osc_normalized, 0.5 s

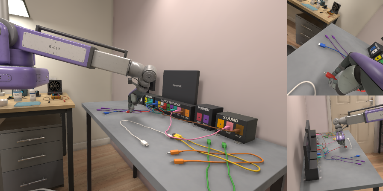R 575 -71 49, -17 -7 -98, -10 99 -5, 0, tips 16 39 122, 16 61 122, 7 32 70, -8 28 64, -17 31 56. Base. Camera 355 -847 248, 35 93 -14, 94 -34 5

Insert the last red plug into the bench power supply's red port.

[0.098, -0.091, 0.065, 0.032, -0.014, -0.722, 1.00, -0.004, -0.014, 0.006, -0.004, 0.008, 0.003, 0.000, 0.000, 0.000, 0.000, 0.000, 0.000, 0.000, 0.000, 0.000, 0.000, 0.000, 0.000]
